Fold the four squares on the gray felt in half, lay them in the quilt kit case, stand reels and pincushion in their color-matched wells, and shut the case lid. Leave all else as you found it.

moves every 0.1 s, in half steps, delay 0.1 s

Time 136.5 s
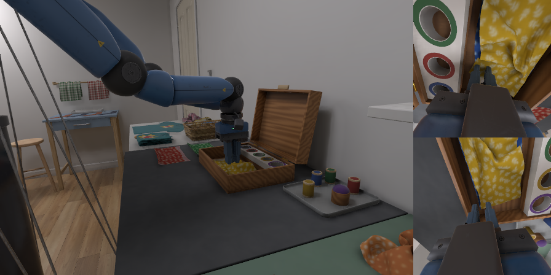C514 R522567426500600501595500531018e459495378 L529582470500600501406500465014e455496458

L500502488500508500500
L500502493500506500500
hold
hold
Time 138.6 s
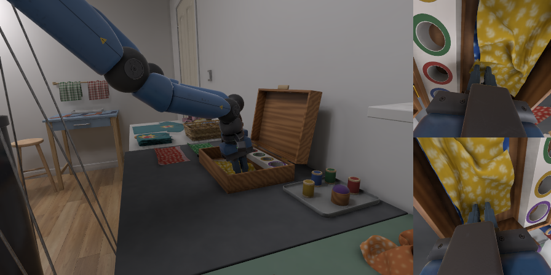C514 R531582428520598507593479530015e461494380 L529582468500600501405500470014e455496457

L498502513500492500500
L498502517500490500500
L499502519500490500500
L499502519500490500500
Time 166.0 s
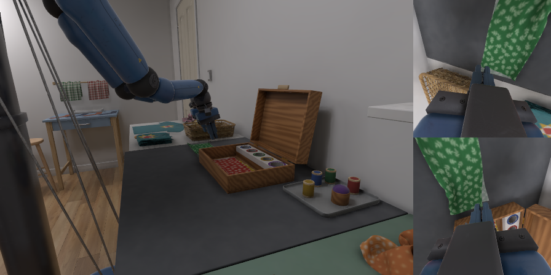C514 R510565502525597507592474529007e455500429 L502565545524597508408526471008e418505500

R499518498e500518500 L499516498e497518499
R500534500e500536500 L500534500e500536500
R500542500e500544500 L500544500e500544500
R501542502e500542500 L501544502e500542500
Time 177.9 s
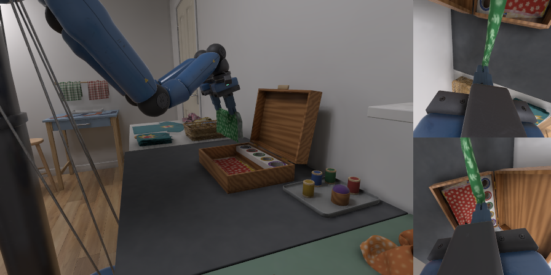C514 R530534475527596509591472529002e464514419 L518534515528596508409529472002e431512491

R529500423 L530498420
R529500426 L528500424
R526500429 L526500429
R525500435 L524500438
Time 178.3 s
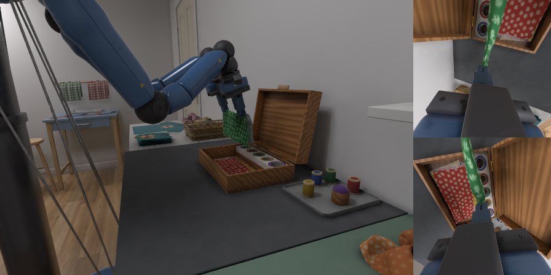C514 R537534457528596509591471529002e465518410 L524534497528596509409529472002e435510484

R522500441 L523498443
R520502447 L521500449
R519504452498502501500 L519506452
R517508458498502504500 L516508456499500503500
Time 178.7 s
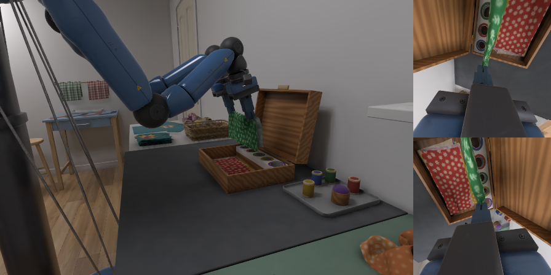C514 R542535444528596509591471529002e466519404 L529534484528596508409529472002e439507478

R516510460 L516510460498500504500
R513510467499500503500 L513510467
R509508476499500503500 L509508476499500503500
R505504488 L504504486
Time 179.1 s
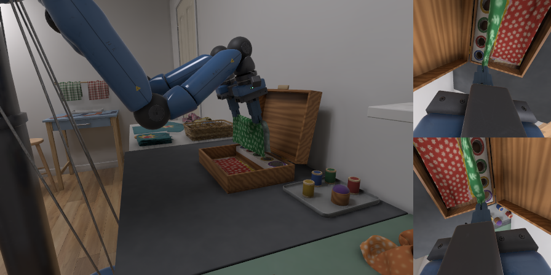C514 R545537435526596508592473529002e467519400 L533537475526596508408527471002e442504474

hold
hold
hold
hold
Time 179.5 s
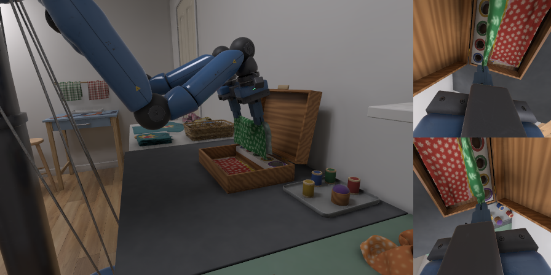C514 R546537434525596508592474529002e468519400 L533537473525597508408526471002e442503473

hold
R500510500499500503500 L500510500
R500522500 L500522500499500503500
R503528501499500503500 L501530502499500505500
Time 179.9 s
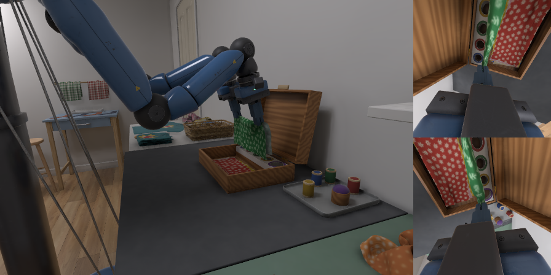C514 R546538434524597508592475529002e468519400 L533538473525597508408526471002e442504473

R501532502499500505500 L501532502499500505500
R501532502499500505500 L501532502498500504500
R500530500498500504500 L500530500498500504500
R496526498499500503500 L497526499499500503500
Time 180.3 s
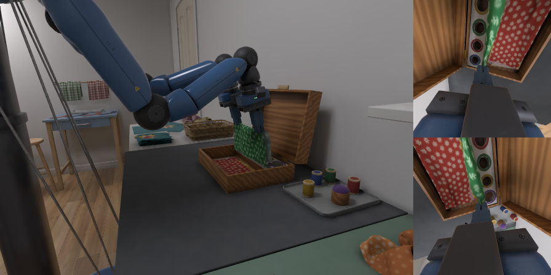C514 R546545434521598507593478529002e467520400 L534545474521598506407522471002e443503474

R492522498499500503500 L494522497499500503500
R486520496499500503500 L488520495499500503500
R484520496499500503500 L483518494
R481520495499500503500 L480518493499500503500
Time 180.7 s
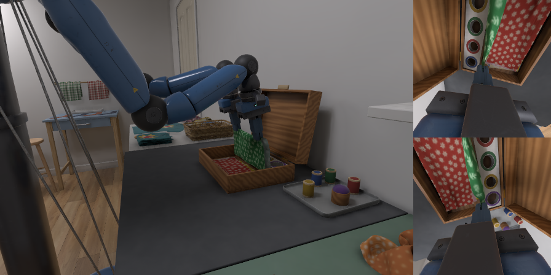C514 R545551433518598506594481529002e466521399 L532551473518598506406519471002e442503474

R480520493499500503500 L478520494
R479520491499500503500 L480520493499500503500
R477522492499500503500 L477524492498500504500
R474526492499500505500 L474526492499500505500
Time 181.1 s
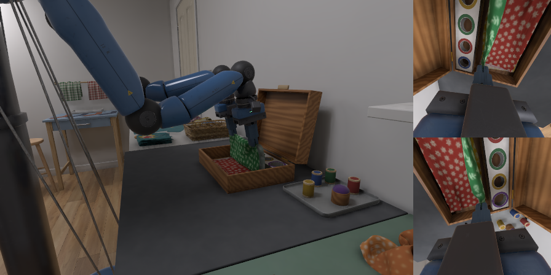C514 R540555432516599505594483530002e462523397 L528555472517598505406517471002e439507473

R474526492 L473526493499500505500
R472526491498500504500 L472526491
R472526491499500505500 L472526491498500504500
R473526490499500505500 L473528493499500505500
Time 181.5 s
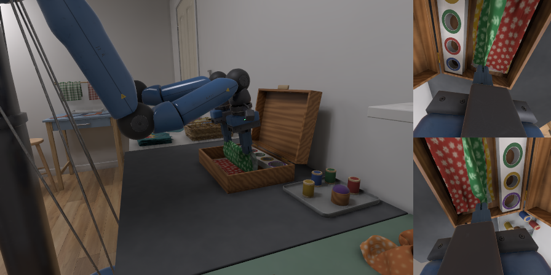C514 R535561430513599504594486530002e457525395 L522561470514599504406514470002e435510473

R476526491499500505500 L477526492499500505500
R475528493499500505500 L476528491499500505500
R475528493497500506500 L477526492498500508500
R477526492497500506500 L477526492
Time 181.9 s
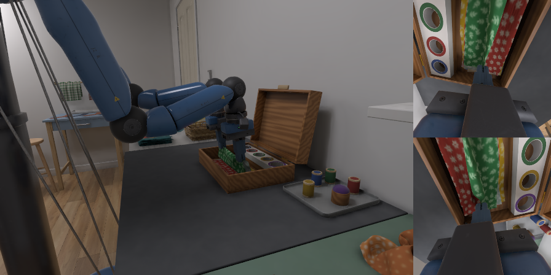C514 R529567428509600503595490530002e453526394 L517567468509600503405510470002e431513473

R480524493499500505500 L478524494499500505500
R481522495499500505500 L480524493499500505500
R481520495499500505500 L483520494499500505500
R481520495499500505500 L483520494499500505500
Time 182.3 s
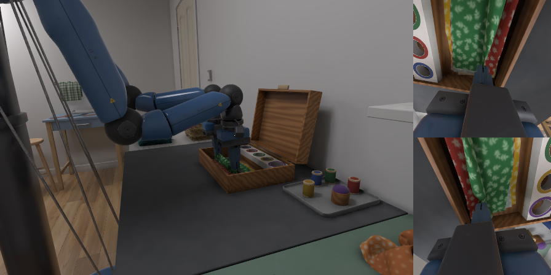C514 R524573427504600501595495530002e450527392 L512573467505600501405505470002e430514473

R483520494499500505500 L484520496498500504500
R488516495 L486516496498500504500
R491512496499500503500 L489512497
R495506499
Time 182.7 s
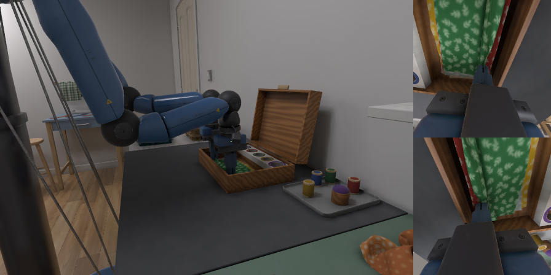C514 R521577426501600500595499530002e449528392 L508577466501600500405501470002e428515473

hold
hold
hold
R500498500500500500512 L500498500501500502512
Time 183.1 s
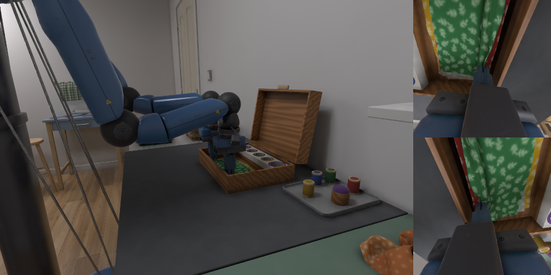C514 R520578426500600500595500530002e448528391 L508578465501600500405501470002e428516472

R500498500500500500514 L500498500501500502514
R500498500 L500498500
R500496500500500500516 L500496500500500500508
R501494502
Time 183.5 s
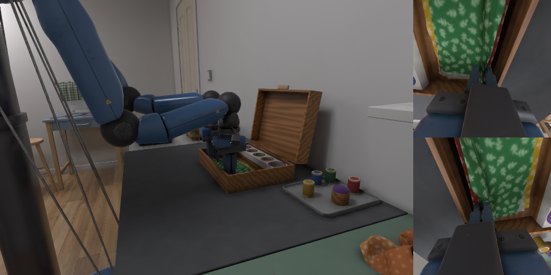C514 R520578426500600500595500530016e448528392 L508578465500600500405500470018e428515472

R501494502 L500494500
R500490500 L500488500
R500482500 L500482500
R500474500 L500476500
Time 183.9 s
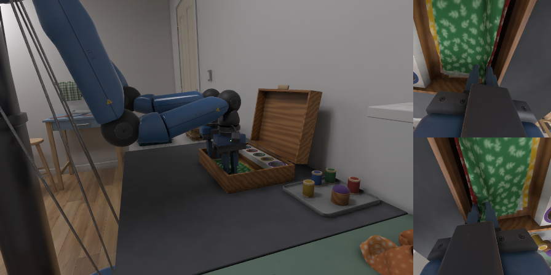C514 R520576426500600500595500530018e449528392 L508576465500600500405500470018e428515472

R500468500 L500468500
R500466500 L498466501
R500466500 L500466500
R500464500501500497500 L500466500499500498500
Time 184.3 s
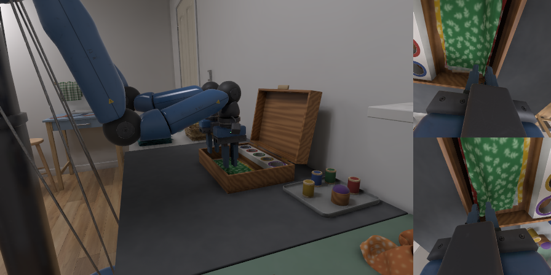C514 R521569426500600500595500530018e450528392 L508569466500600500405500470018e428515472

R500464500 L500464500501500497500
R499470498501500497500 L500468500502500496500
R500476500502500496500 L502474499501500495500
R500486500501500497500 L500486500
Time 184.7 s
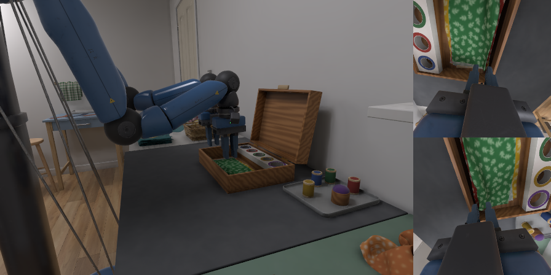C514 R521562426503600501595497530018e450527392 L508562466503600501405503470018e428515472

hold
hold
hold
R504492491501508497503 L496492514502500499507
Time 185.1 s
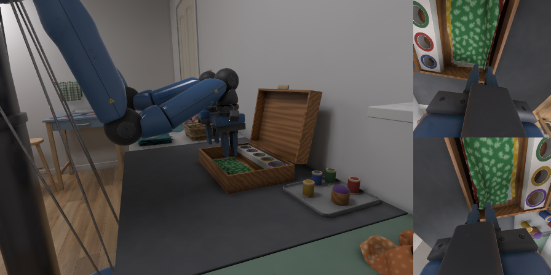C514 R521561426503600501595496530018e450527392 L508561466504600501405504470018e428516472

R511486482502516496506 L493484527501500497514
R514480476504522495500 L489480537501500495500
R514478473504524495505 L487476545501500495521
R515476470503526494500 L487474549501500495500
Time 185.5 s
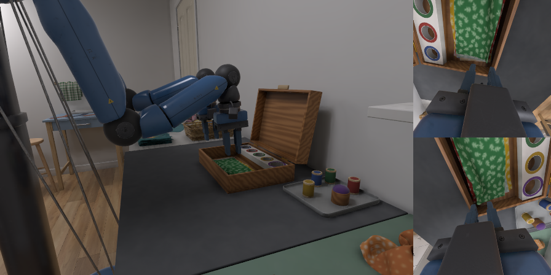C514 R523557422507600503598493517027e450527391 L507557472507600502405507470038e426517474

R519474468503530494503 L488472551503500494507
R519474466506532494500 L486472552503500494500
R521474465506532494500 L486472552503500494507
R522476466505532493500 L486474552503500494500
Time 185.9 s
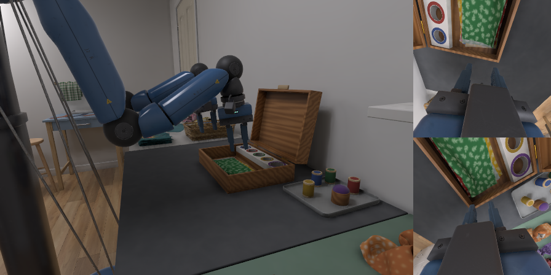C514 R527552414512599504599488494030e451527390 L504551484512599503405512470052e422519478

R521478469507532492505 L487478549501500495507
R520482470508532493500 L488482544501500495500
R521486472508530493500 L493484539501500495504
R524490474509530492500 L494488534
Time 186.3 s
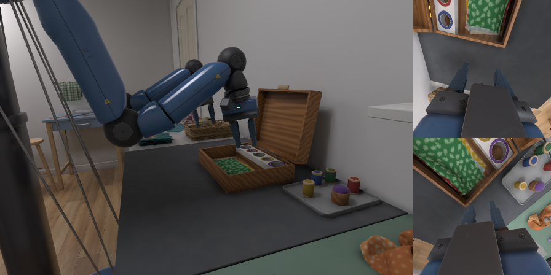C514 R532548407519598506594484469035e452527388 L501546494517599505406517470064e419521482

R528492477510530494505 L493492532502500499504
R532492479510532494500 L494494529502500496500
R535492480511532491500 L495494528502500496505
R537494481513534490500 L495494528501500497500
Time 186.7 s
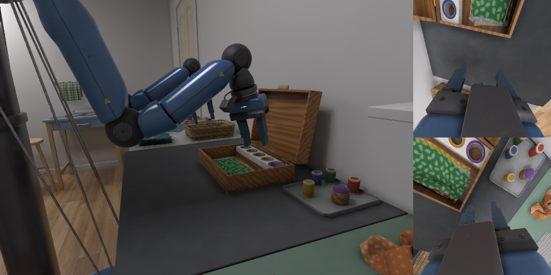C514 R538546402525596508583483446040e454527386 L500545501519598506406520471073e418521484

R538494482514534492504 L496494530501500497504
R541494483514534492500 L495494528
R542496485516532491500 L496494525501500497504
R542496485516532491500 L498494524
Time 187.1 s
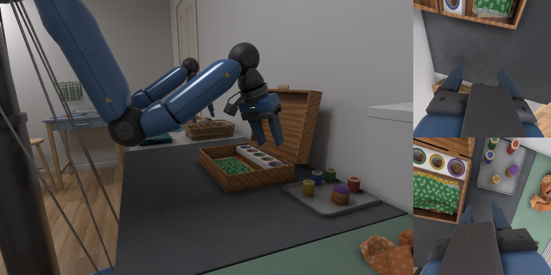C514 R547545398534593511564485425044e456526385 L499543507521598506407521471081e417521486

R542494485517530493504 L497496523502500499504
R539496487517528493500 L499496522502500499500
R535496489515526494500 L499496519501500497505
R533496490513522495500 L498496517
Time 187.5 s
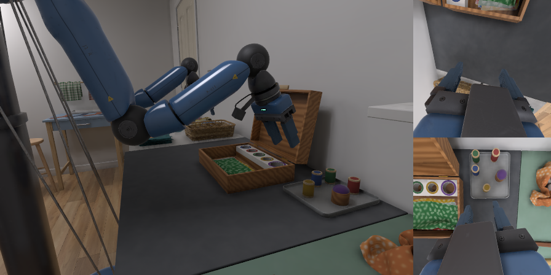C514 R556544395542590514545492411048e459525383 L499542512522597507407523471090e417521488

R530496492510520494504 L497498515501500497504
R524498493510516497500 L498498513
R518496494510512497500 L499498510
L499498505
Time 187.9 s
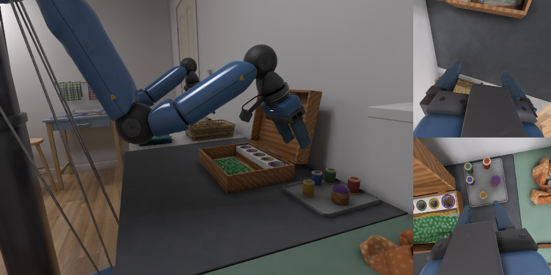C514 R563543393547587515532499405052e462524382 L499542516524597507407525471094e417521490

hold
hold
hold
R500504500 L500504500
R500516500e500516500 L500516500e500516500
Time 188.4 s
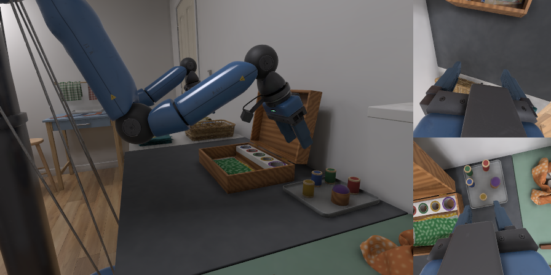C514 R563543393548587515530500405052e462524382 L499542516524597507407525471094e417521490

R500532500e500534500 L500532500e500534500
R500546500e498544501 L500546500e499544498
R502552499e496544500 L500552500e496544498
R500546500e497542499 L500546500e497542499
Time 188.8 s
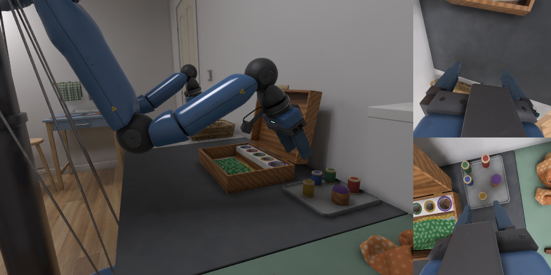C514 R563552393548587515530500405052e462530382 L499550516523597507407524471094e417527490

R497540499e500540500 L500540500e500540500
R497538499e500540500 L500536500e500540500
R500532500e503540501 L500530500e503538501
R500516500e505528501 L500516500e505528501
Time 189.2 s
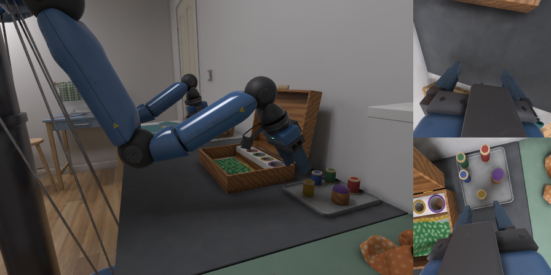C514 R563561393548587515530500405052e461539382 L499560516523597507407524471094e416536490

hold
hold
hold
hold
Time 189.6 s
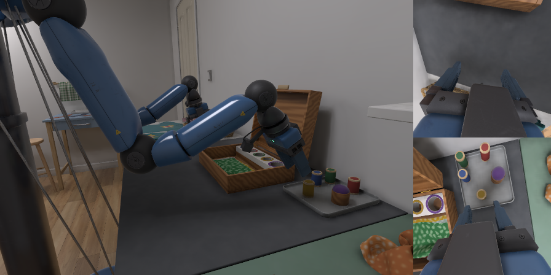C514 R563562393548587515530500405052e462543382 L499561516524597507407525471094e417540490

R505508501
R514518504500500500497
R520522507
R520524507
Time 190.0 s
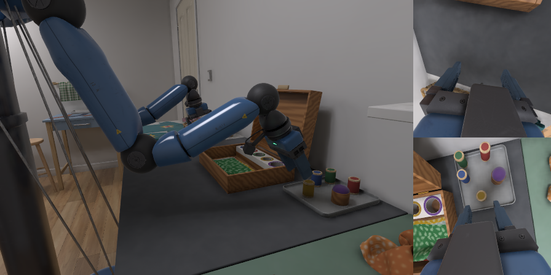C514 R565565394548587515530500405052e462543382 L499561516523597507407524471094e417540490

R520528507
R521530509
R521526509
R520524507
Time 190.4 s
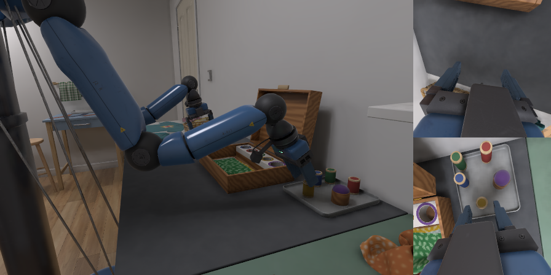C514 R570571395548587515531500405049e465542383 L499561516523597507407524471094e417540490

R515520505500502500497
R509514504
R505506501
hold
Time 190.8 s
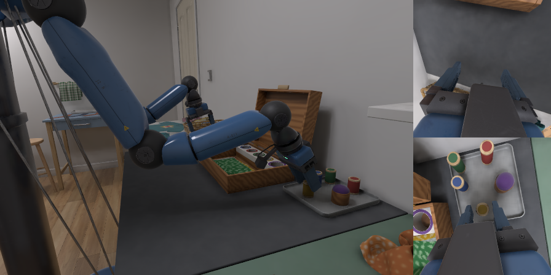C514 R573575397548587515530500405046e467541383 L499561516523597507407524471094e417540490

hold
hold
R500500500500500500497
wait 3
R499500498500500500497
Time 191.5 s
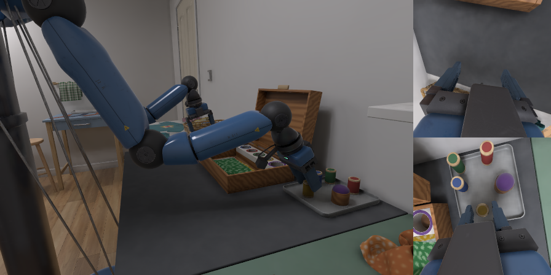C514 R573575397548587515530500405043e467540383 L499561516523597507407524471094e417540490

hold
R498500501500500500497
hold
R500498500500500500497
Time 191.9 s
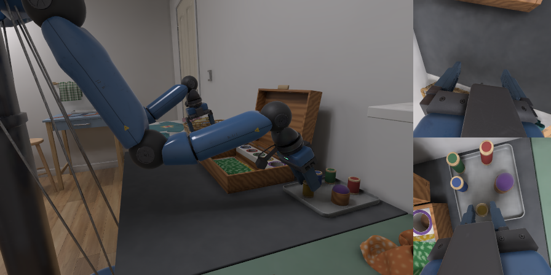C514 R573575396548587515530500405037e467541383 L499561516523597507407524471094e417540490

hold
R500500500500500500497
hold
R500500500500500500497
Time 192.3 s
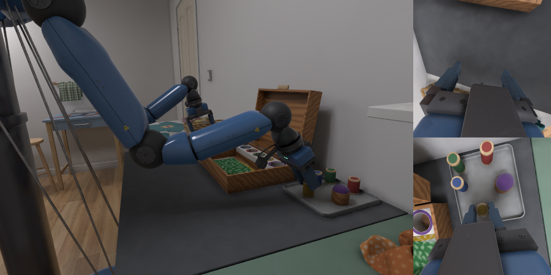C514 R573575397548587515530500405031e467540383 L499561516523597507407524471094e417540490

hold
R500498500500500500497
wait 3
R498492501
R497482502
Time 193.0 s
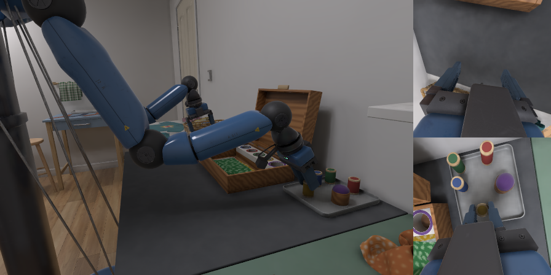C514 R573575397548587515530500405029e467540384 L499561516523597507407524471094e417540490

R497474502
R497470502
R498468504
R498468504
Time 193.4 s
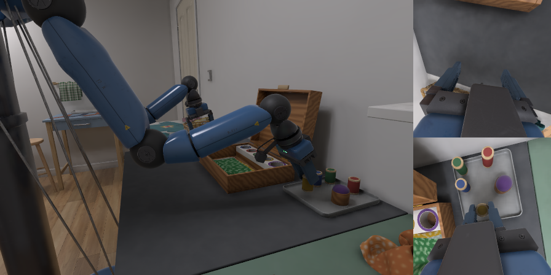C514 R573570397548587515530500405029e468540384 L499561516523597507407524471094e417540490

R496472505
R495474507
R493476516
R489478525
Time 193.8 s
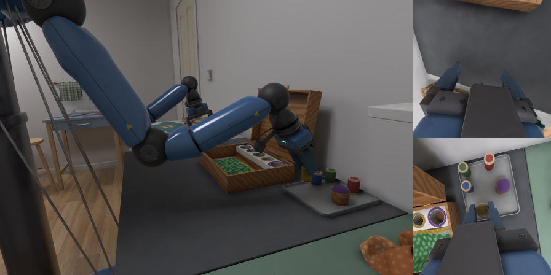C514 R572564398548587515530500405029e469540384 L499561516523597507407524471094e417540490

R483480535
R480480546
R476482555
R477486560
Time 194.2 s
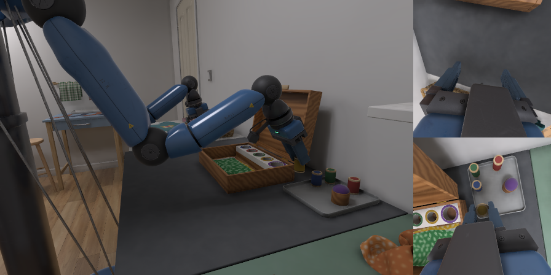C514 R569559406548587515530500404029e468540387 L499561516523597507407524471094e417540490

R477490560
R478494559
R480496558
R482500557
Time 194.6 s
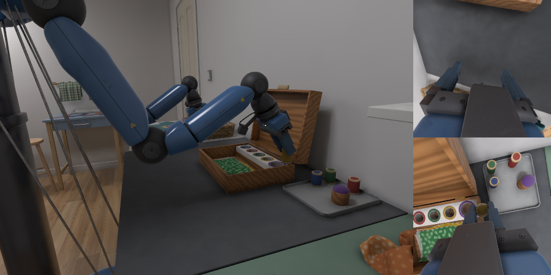C514 R564557419548587515530500404029e466540392 L499561516523597507407524471094e417540490

R481502559
R481504559
R483504558
R484506553
